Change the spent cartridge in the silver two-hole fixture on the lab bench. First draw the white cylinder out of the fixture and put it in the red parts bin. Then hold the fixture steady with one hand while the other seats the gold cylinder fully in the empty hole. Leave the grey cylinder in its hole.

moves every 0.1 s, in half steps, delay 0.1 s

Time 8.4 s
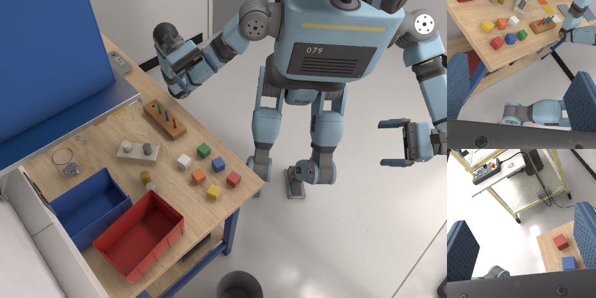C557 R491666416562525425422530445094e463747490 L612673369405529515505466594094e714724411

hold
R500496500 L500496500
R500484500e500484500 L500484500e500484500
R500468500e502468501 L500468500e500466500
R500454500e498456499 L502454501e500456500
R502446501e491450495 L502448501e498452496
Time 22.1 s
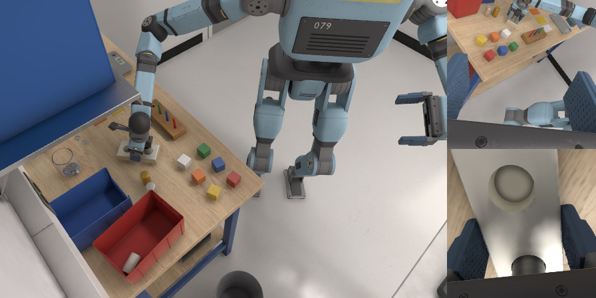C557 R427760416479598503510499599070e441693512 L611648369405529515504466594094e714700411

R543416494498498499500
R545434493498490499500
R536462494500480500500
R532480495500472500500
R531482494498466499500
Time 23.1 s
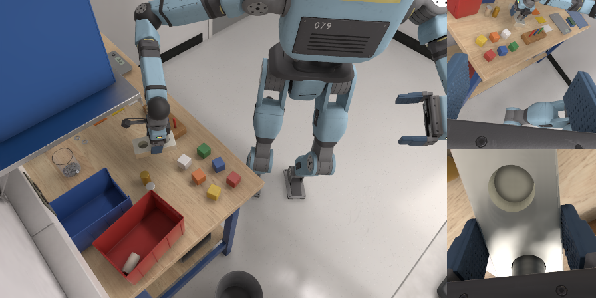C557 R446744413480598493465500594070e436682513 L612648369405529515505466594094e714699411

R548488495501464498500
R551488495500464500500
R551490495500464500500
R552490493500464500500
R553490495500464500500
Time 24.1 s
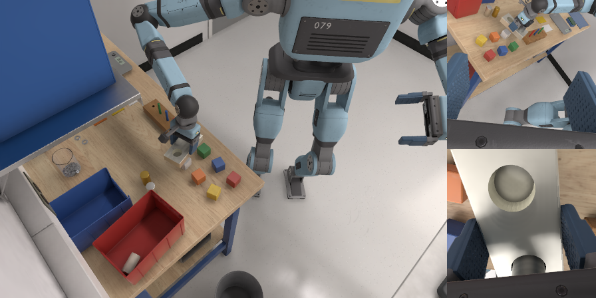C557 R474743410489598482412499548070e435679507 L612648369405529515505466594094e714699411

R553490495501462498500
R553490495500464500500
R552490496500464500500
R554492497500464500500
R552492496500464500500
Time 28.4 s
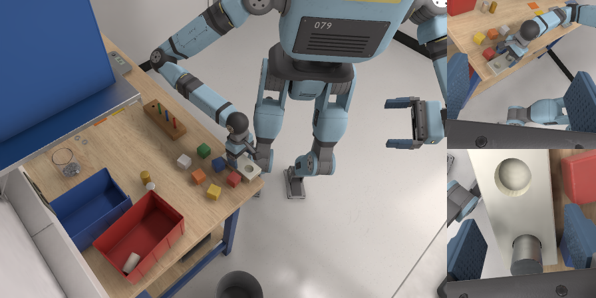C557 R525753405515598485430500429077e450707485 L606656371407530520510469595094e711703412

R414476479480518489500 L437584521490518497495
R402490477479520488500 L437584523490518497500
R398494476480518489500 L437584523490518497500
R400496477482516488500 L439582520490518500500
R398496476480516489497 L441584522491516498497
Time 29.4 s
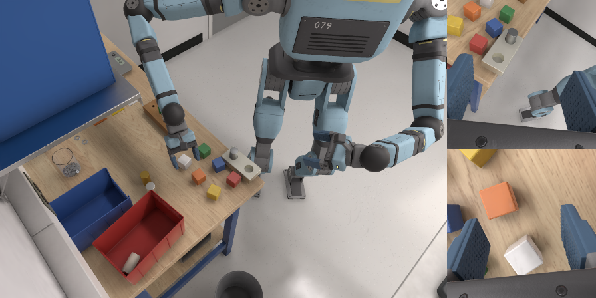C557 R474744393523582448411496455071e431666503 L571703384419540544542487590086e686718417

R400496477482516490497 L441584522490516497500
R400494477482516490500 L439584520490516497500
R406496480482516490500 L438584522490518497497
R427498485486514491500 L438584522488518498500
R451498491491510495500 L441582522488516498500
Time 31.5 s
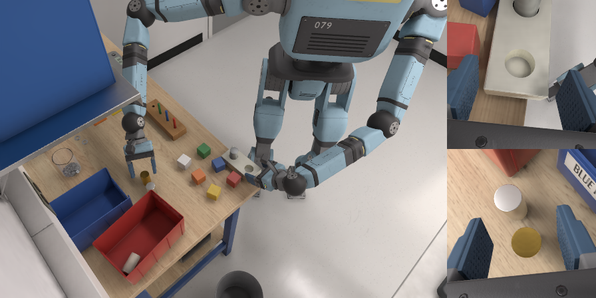C557 R440749382520565427403500474064e433674505 L538756394439553559570500572077e649718422

R503534500 L502532501
R502520501 L502518501
L500506500
R500500500
R500498500500500500460 L500500500500498500460
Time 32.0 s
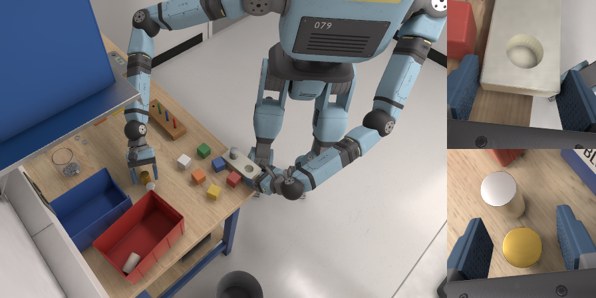C557 R440757381520565427403500474064e436682505 L538763395439553559570500572077e647719424

R500500500500500500460 L500498500500498500460
R500500500500500500460 L500500500500500500460
R500500500500500500460 L500500500500500500460
L500500500500500500490
L500500500500500500490
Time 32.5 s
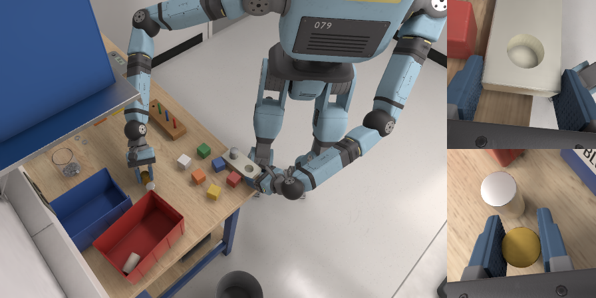C557 R440757381520565427403500474031e436682505 L538763395439553559569500572070e647719424

L500500500500500500490
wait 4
R504472501
R513446503500498500500
R533442504500490500500
R556454510500480500500
R578470515500472500500
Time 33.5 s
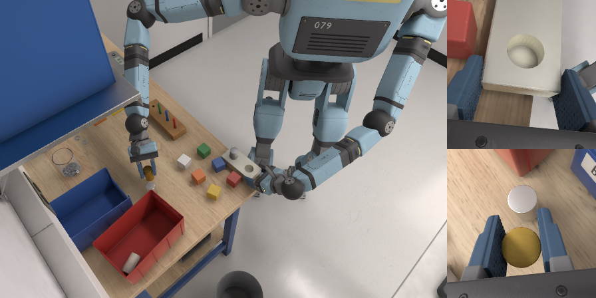C557 R446748383524566428405500469031e433673505 L538763394439553559569500572070e647719424

R593480516500466500500
R601486518500462500500
R606488519500462500500
R607488521500462500500
R607488521498462499500
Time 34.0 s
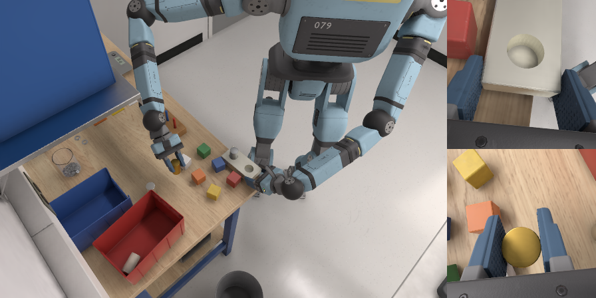C557 R472743388545566440420500440031e433673506 L538763394439553559569500572070e647719424

R607490521498462499500
R606488522500462500500
R606488522500462500500
R606488522500462500500
R606490522500462500500
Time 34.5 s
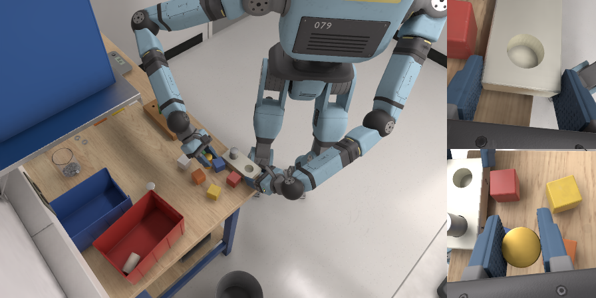C557 R502741394564566460447500415031e435681502 L538763394439553559569500572070e647719424

R602492521500462500500
R587498520500464500500
R571508517501468498500
R550524512500480497500
R532534505
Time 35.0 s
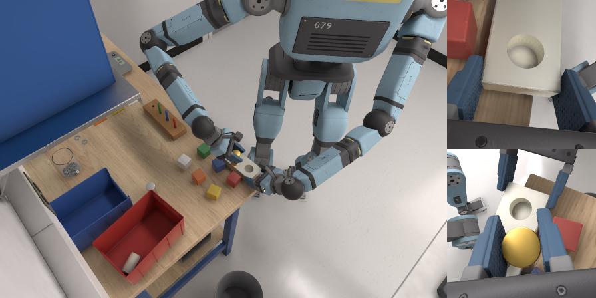C557 R526742399573566483477500403031e442696494 L538763394439553559569500572070e647719424

R516522503500500500500
L500500500
hold
hold
R517502495
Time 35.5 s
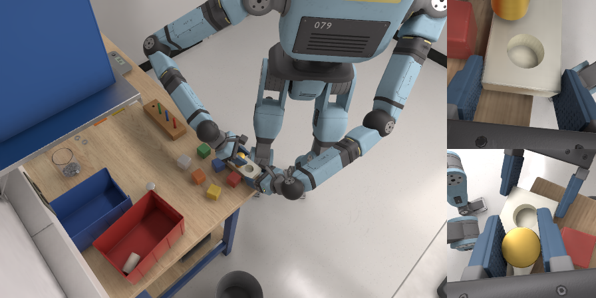C557 R529746400574566483478500403031e445700493 L538763394439553559569500572070e647719424

R536504491
R544504490
R539502490
R524506496
R507510498
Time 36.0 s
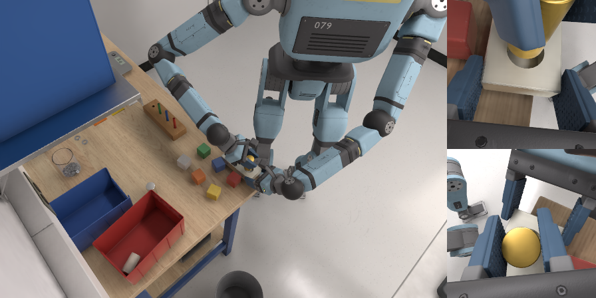C557 R538748398574566483478500403031e449707488 L538763394439553559569500572070e647719424

R500514500
R499514502
R500508500
hold
hold
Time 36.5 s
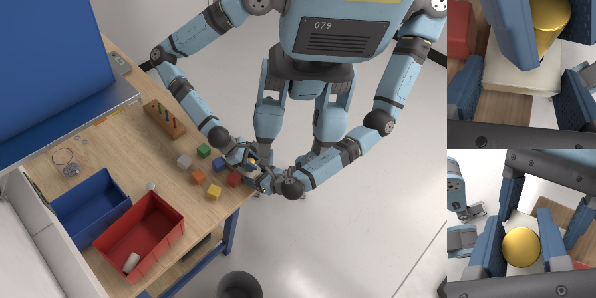C557 R538751397574566483478500403031e450708488 L538763394439553559569500572070e647719424

hold
R499508502
R499520502
R500522500
R500514500
R500506500
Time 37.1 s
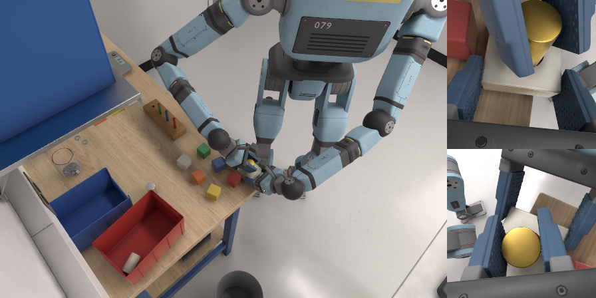C557 R538755397574565483478500403031e451710489 L538763394439553559569500572070e647719424

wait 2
R500502500500500500514 L500500500500500500510
R500496500 L501496498500500500507
R500472500 L510474490
R499448502 L523448478
R495450506 L539434462
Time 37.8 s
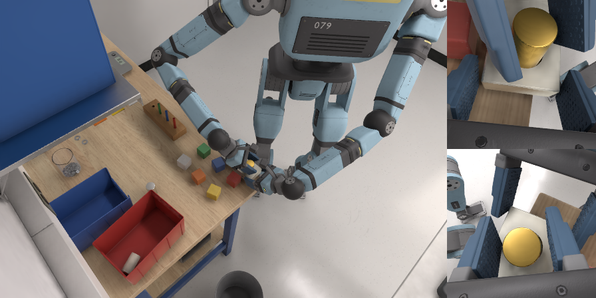C557 R538753397574565483478500403045e451709489 L539760394439553559569500572077e648719423

R492464509500502503500 L550426451
R489484507505510512500 L554426446
R489498504512518520500 L552430449
R491502505512522523500e498494493 L543442460
R491502505514522524505 L530458473
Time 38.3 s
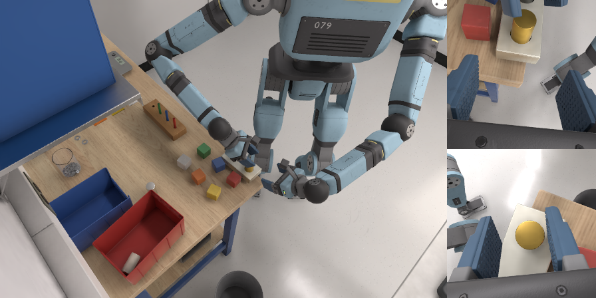C557 R536745399566572481470502405045e446702488 L552741381439553559569500572077e660714415

R491502505514522524500 L514478486
R491504505514522524514
R489506507514522524500 L498502499
R489504507513522526523
R486502507513524526500 L500500500
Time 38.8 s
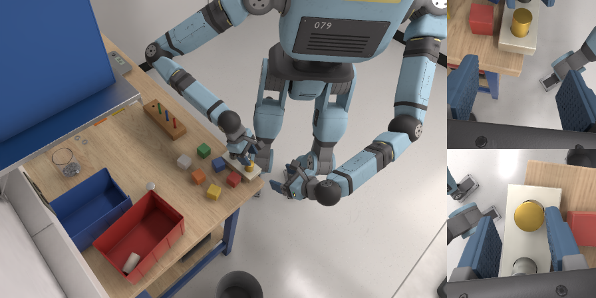C557 R533746401543588479450505414051e447703485 L556735377439553559569500572077e663712412

R486504507514522524508
R488504508514522524500
R488504508514520524500
R491502505509512515500
hold
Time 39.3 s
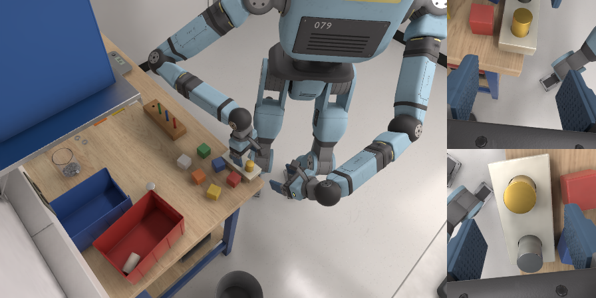C557 R529747403516598485431500428077e450706479 L556735377439553559569500572077e663711412

hold
R502500501500500500500
hold
R499504502
R492524506
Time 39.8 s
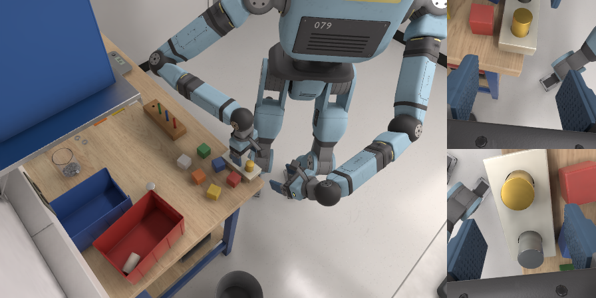C557 R529747403515598485430500428077e451706479 L556735377439553559569500572077e663712412

R487544513500498500500
R490550510
R495548503
R499544502
R500536500
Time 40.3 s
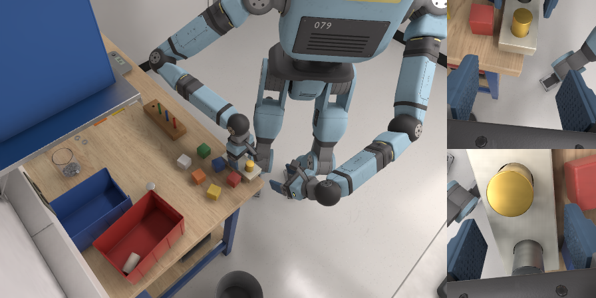C557 R527757405515598486431500428077e450707483 L556735377439553559569500572077e663712412

R500522500
hold
hold
R500500500500500500460
R500500500500500500460
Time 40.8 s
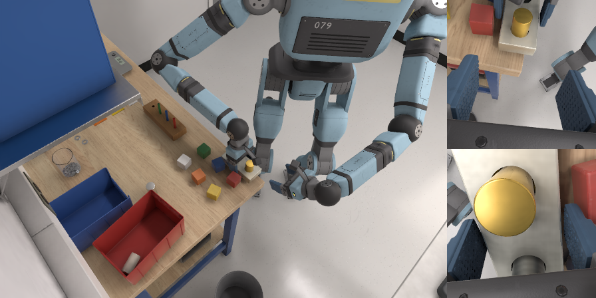C557 R527762405515598486431500428077e451709484 L556735377439553559569500572077e663712412

R500500500500500500460
R500500500500500500490
R500500500500500500490
R500500500500500500490
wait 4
R500472500
R499446502
R493426499
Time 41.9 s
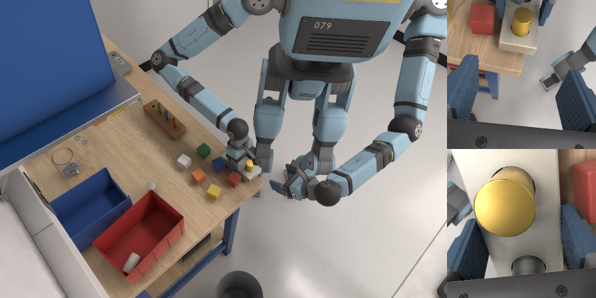C557 R527761405515598486431500428070e451708484 L556735377439553559569500572077e663712412

R487418500497502500500
R479436501497512500500
R472464503500524500500
R463482504500532500500
R459484503498534499500
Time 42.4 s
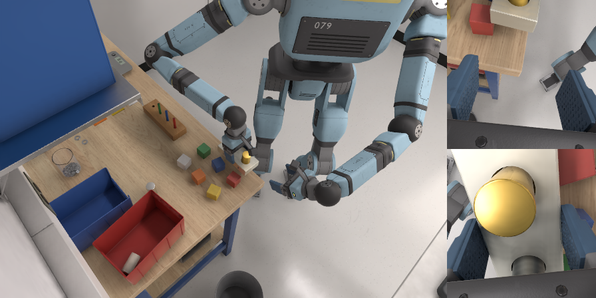C557 R522748406513598485424500435070e446701484 L556735377439553559569500572077e663712412

R455486505500534500500
R452486505499534502500
R449488505499536502500
R450488508500536500500
R451488506500536500500
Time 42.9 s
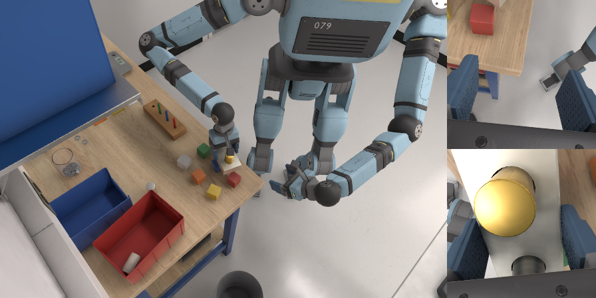C557 R508747406506598481405500468070e440692493 L556735377439553559569500572077e663712412

R451488506499534502500
R451488506499534502500
R451488506500536500500
R450488508500536500500
R450488508500534500500
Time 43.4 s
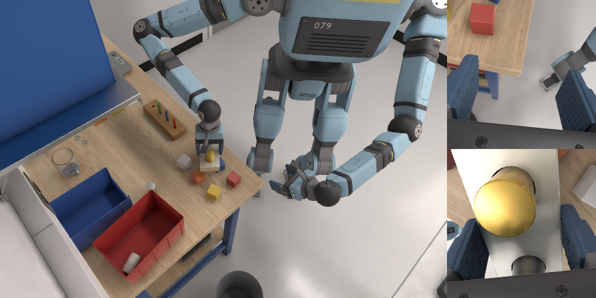C557 R495746408500598480400500499070e437685497 L556735377439553559569500572077e663712412

R451488506499534502500e491474521
R451488506499536502500e493476518
R452490508500536500500e491466508
R451488506500534500500e488460508
R451488509499534502500e489458507
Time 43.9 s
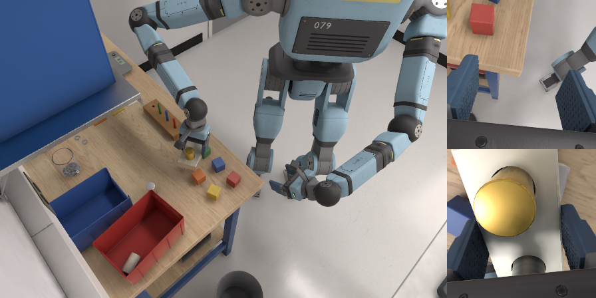C557 R481746409493598481406500533070e434678502 L556735377439553559569500572077e663711412

R452486508499536502500e489456504
R452486508502536501500e490458500
R451488506500534500500e491458498
R451488506499534502500e491456498
R452488508499536502500e493456496
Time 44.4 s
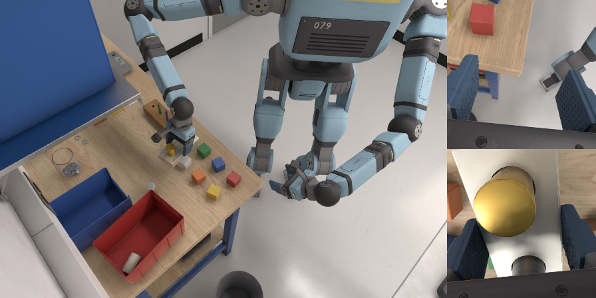C557 R465745411487598485425500566070e431666504 L556735377439553559569500572077e663712412

R454486509500536500500e494454492
R452488508499534502500e490432484
R454488506499534502500e495454488
R457488506502536501500e497468487
R461492507502536501500e497464482
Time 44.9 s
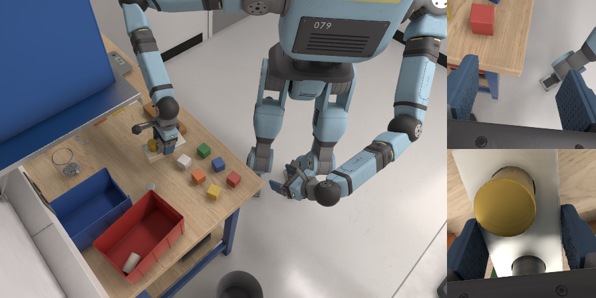C557 R451745413482598490452500588070e429655502 L556735377439553559569500572077e663712412

R461492504499534502500e494462479
R465494505499534502500e497472485
R468496505500536500500e501492493
R469496503500536500500e503516503
R472498503499534502500e501504498
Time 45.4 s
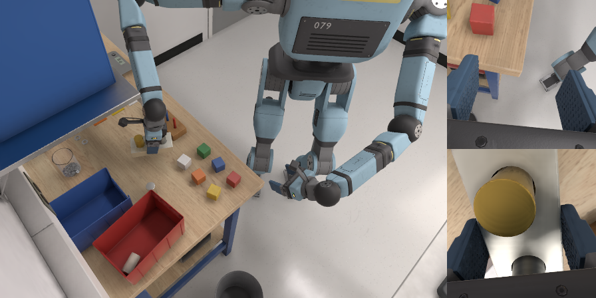C557 R441746414480598496482500598070e429650500 L556735377439553559569500572077e663711412

R475500503499534502500e504534508
R473502501502532501500e505548517
R469516503500518500500e505542509
R459526503e506538505
R468540505e509550508
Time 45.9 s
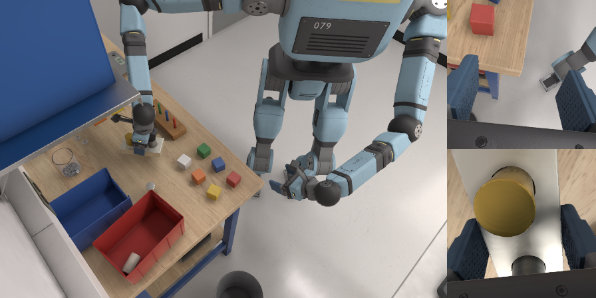C557 R432750415480598502510500599070e430660503 L556735377439553559569500572077e663712412

R483540502499500502500e512556504
R496534502e510544500
R502528501500500500514e507528498
R502512501e503510497
hold
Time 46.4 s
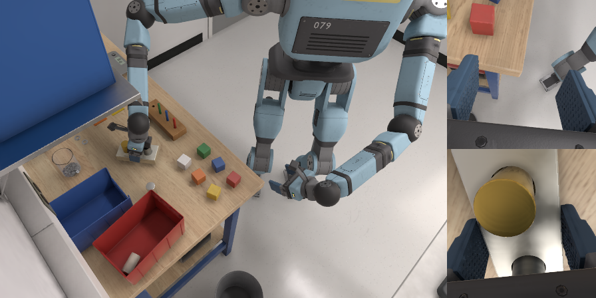C557 R427763415480598502511500599070e433674505 L556735377439553559569500572077e663711412

hold
hold
hold
hold
hold
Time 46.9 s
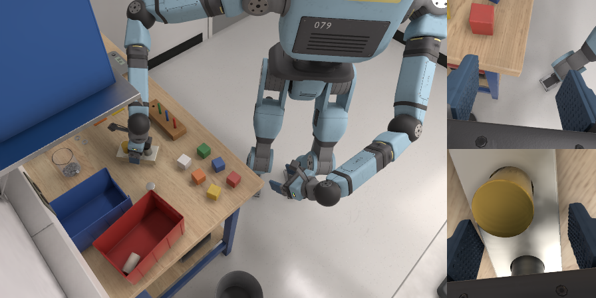C557 R427762416480598502511500599084e433673505 L556735377439553559569500572077e663711412

hold
R511480499
R523456498
R534434497
R542422496
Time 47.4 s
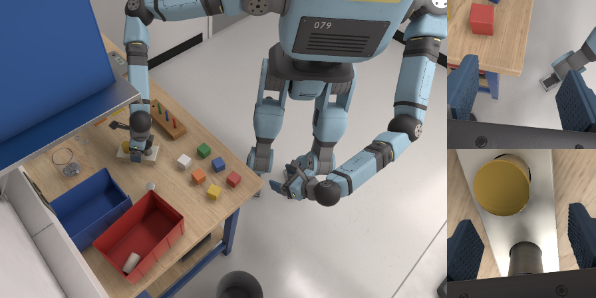C557 R429758415480598502511500599084e432669504 L556735377439553559569500572077e663711412

R543420494
R541424494e495366452
R535440495
R524456496
R510478500
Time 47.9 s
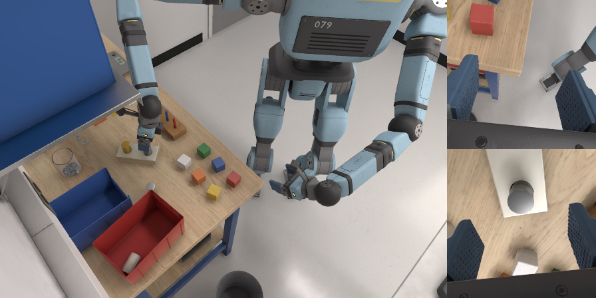C557 R440738414479598502510500599084e429640496 L556735377439553559569500572077e663711412

hold
hold
hold
hold
R502500501
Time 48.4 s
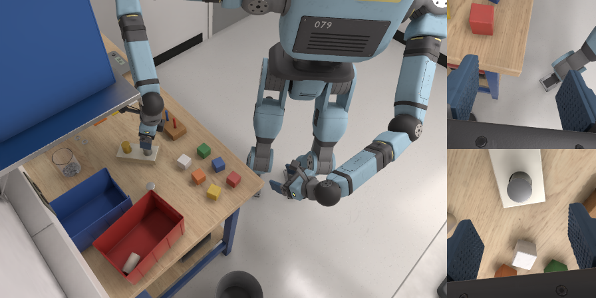C557 R442735414480598502510500599084e429635494 L556735377439553559569500572077e663711412

hold
hold
hold
hold
hold
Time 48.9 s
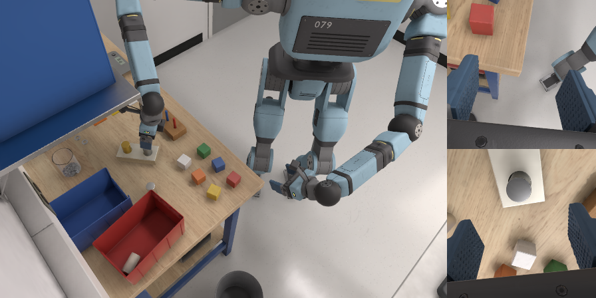C557 R442735414480598502511500599084e429635494 L556735377439553559569500572077e663711412

hold
hold
hold
hold
hold
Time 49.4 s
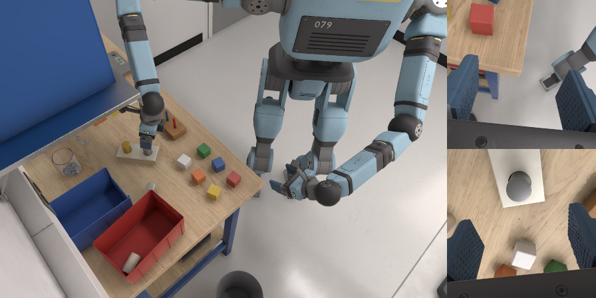C557 R442735414480598502511500599084e429635494 L556735377439553559569500572077e663711412

done
